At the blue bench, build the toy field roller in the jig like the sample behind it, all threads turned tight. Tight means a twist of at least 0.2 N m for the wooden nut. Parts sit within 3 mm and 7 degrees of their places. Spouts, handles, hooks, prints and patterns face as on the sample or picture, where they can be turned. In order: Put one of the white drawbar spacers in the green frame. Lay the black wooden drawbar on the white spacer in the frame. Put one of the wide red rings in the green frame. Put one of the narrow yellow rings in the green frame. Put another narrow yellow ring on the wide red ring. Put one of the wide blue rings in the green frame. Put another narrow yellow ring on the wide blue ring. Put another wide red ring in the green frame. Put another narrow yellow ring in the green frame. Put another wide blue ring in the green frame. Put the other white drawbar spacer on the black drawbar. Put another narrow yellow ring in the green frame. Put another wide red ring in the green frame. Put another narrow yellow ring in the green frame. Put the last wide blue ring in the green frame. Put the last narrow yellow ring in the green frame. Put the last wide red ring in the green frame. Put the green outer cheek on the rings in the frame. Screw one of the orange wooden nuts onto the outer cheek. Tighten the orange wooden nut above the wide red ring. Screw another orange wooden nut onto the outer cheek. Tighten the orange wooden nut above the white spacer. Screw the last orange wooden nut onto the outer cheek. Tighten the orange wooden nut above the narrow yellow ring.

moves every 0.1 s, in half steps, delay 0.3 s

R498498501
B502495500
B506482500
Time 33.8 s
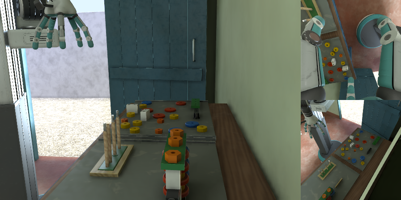C513 R428505485500600500474500596158t500410647i585472647m553573647r447573647l415472647e384380552

R503502498 B511468500
B514459500
B513460500
B510469500
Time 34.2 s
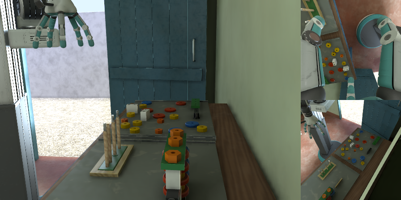C513 R430504482500600500474500596158t500410647i585472647m553573647r447573647l415472647e386380550

B505485500
hold
hold
hold
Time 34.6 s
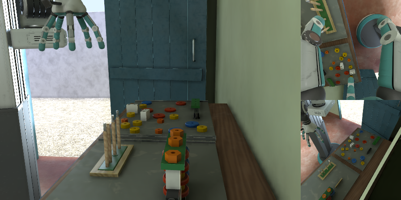C513 R441506466500600501474499597158t500410647i585472647m553573647r447573647l415472647e396380535

hold
R503502493
hold
hold
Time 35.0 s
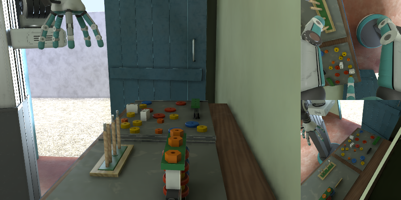C513 R439505468500600500474500596158t500410647i585472647m553573647r447573647l415472647e396380535

hold
R499500503
R498512501e500512500
R498528501e500528500
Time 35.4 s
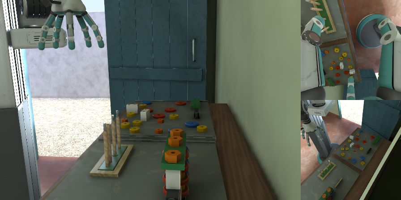C513 R440505467500600500474500596158t500410647i585472647m553573647r447573647l415472647e396380535

R498540501e502540499
R501548502e504544495
R501548502e502542496
R498540501e500540500
